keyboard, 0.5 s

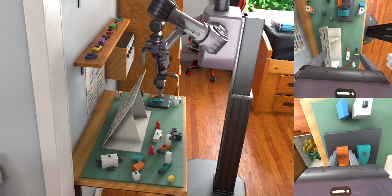R 124 916 1879, 0 100 0, -16 0 -99, 34. L 69 613 1629, 0 100 0, 97 0 -22, 110. Base. Camera 954, 2 45 89, 100 -4 0

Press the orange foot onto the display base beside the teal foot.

R> r9 w1 x6 L> a1 f1
